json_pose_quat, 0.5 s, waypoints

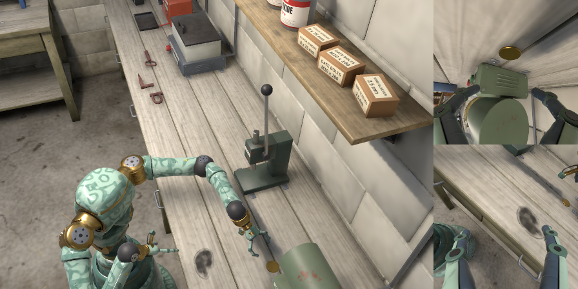R 316 -34 100, 29 70 -65, 93 -6 36, 83, tips 0 -50 96, 0 49 97. L 622 119 80, 72 -20 -67, 25 97 -1, 58, tips 0 35 89, 0 -34 90. Camera 786 -581 1321, -31 63 -71, 90 44 0
{"right": {"position": [0.316, -0.034, 0.100], "rotation": [0.139, -0.612, -0.672, -0.392], "gripper": 0.083, "thumb": [0.000, -0.050, 0.096], "index": [0.000, 0.049, 0.097]}, "left": {"position": [0.622, 0.119, 0.080], "rotation": [0.405, 0.115, 0.905, -0.057], "gripper": 0.058, "thumb": [0.000, 0.035, 0.089], "index": [0.000, -0.034, 0.090]}}

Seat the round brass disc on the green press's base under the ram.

{"left": {"position": [0.611, 0.118, 0.059], "rotation": [0.341, 0.108, 0.933, -0.038], "thumb": [0.000, 0.034, 0.090]}}
